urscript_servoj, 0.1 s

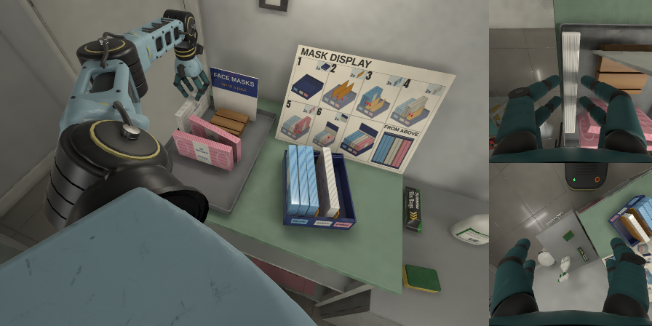R joints 132 41 -109 99 -58 96 144, 440 -164 406, 0 0 -100, 0 100 0, 112, tips 19 -66 131, 19 66 131, -19 66 131, -19 -66 131. L joints 50 75 -55 42 -93 80 -96, 381 691 114, 0 0 -100, 49 -87 0, 28, tips 19 22 131, 19 -22 131, -19 -22 131, -19 22 131. Torso joints 769. Base. Head 51 54. Camera 99 59 639, 36 45 -82, 78 -62 0
servoj([2.3119, 0.7187, -1.9003, 1.7287, -1.0101, 1.6678, 2.5163]) # right
rq_move(0) # right
set_thumb([0.019, -0.066, 0.131]) # right
set_index([0.019, 0.066, 0.131]) # right
set_middle([-0.019, 0.066, 0.131]) # right
set_ring([-0.019, -0.066, 0.131]) # right
servoj([0.8712, 1.3121, -0.9680, 0.7416, -1.6206, 1.3949, -1.6814]) # left
rq_move(192) # left
set_thumb([0.019, 0.022, 0.131]) # left
set_index([0.019, -0.022, 0.131]) # left
set_middle([-0.019, -0.022, 0.131]) # left
set_ring([-0.019, 0.022, 0.131]) # left
set_torso([0.769])
set_base([0.000, 0.000, 0.0000])
set_head([0.8977, 0.9505])

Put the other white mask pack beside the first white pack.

servoj([2.3124, 0.7198, -1.9003, 1.7301, -1.0101, 1.6680, 2.5166]) # right
servoj([0.8609, 1.3065, -0.9701, 0.7363, -1.6167, 1.3797, -1.6826]) # left
rq_move(191) # left
set_thumb([0.019, 0.021, 0.131]) # left
set_index([0.019, -0.021, 0.131]) # left
set_base([0.000, 0.000, 0.0003])
